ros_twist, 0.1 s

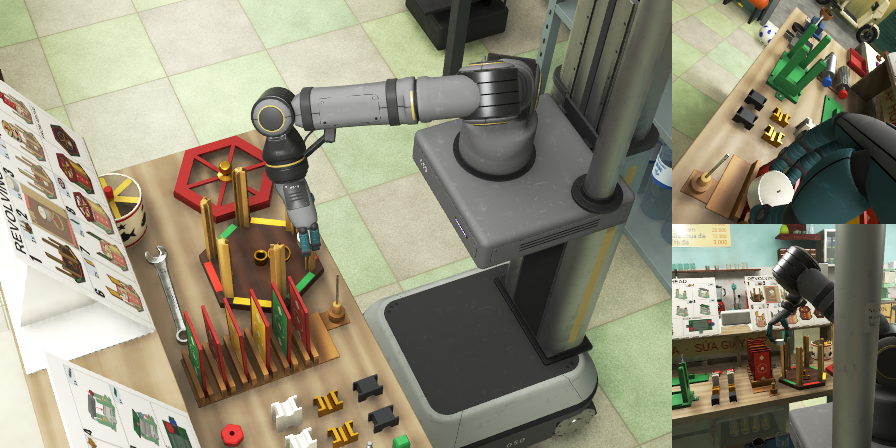R 470 134 197, -12 -7 -99, 17 98 -9, 26, tips 13 18 104, 18 57 105, 3 58 105. Base. Camera 826 1087 1507, -24 -57 -78, -93 37 1

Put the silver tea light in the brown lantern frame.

twist: {linear: {x: 0.043, y: -0.163, z: -0.043}, angular: {x: 0.02, y: 0.09, z: 0.67}}
gripper: {position: 0.012}
thumb: {thumb_x: 0.000, thumb_y: 0.000, thumb_z: 0.000}
index: {index_x: 0.000, index_y: 0.000, index_z: 0.000}
middle: {middle_x: 0.000, middle_y: 0.000, middle_z: 0.000}
cmd_vel: {linear: {x: 0.000, y: 0.000}, angular: {z: 0.00}}
